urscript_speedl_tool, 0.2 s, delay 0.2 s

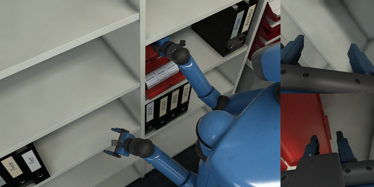R 41 1087 1160, -56 26 78, -15 -97 21, 40. L -141 1334 748, -68 56 47, 31 -36 88, 94. Camera 2214, -1 79 61, 100 1 0

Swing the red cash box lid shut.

speedl(in_tool([0.002, -0.001, 0.098, 0.00, 0.00, 0.00]), a=5) # right
rq_move(158) # right
speedl(in_tool([0.000, 0.000, 0.000, 0.00, 0.00, 0.00]), a=5) # left
rq_move(0) # left
